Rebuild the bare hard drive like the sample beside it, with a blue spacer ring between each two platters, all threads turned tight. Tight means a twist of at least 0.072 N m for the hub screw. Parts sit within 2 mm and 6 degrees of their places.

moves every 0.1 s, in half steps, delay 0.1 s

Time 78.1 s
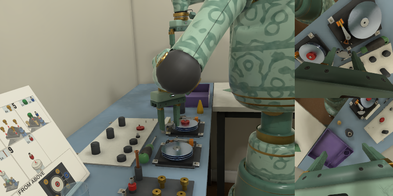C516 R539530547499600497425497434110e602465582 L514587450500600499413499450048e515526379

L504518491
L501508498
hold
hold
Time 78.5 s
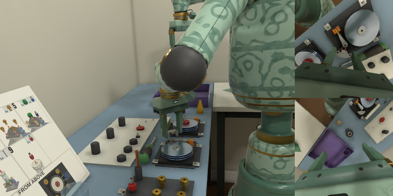C516 R539530547499600497425497434110e602465582 L515591447500600499413499450048e516525376

L500502500
L500504500
L500508502
L500508500
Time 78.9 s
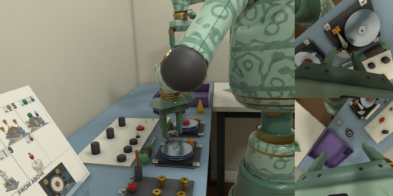C516 R539530547499600497425497434110e602465582 L515591447500600499413499450048e516525376

L500508500
L500510500
L500510500
L500508500
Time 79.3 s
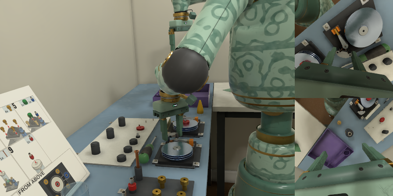C516 R539530547499600497425497434110e602465582 L515594447500600499413499450048e517526376

L500508500
L500510500
L500510500
L500508500
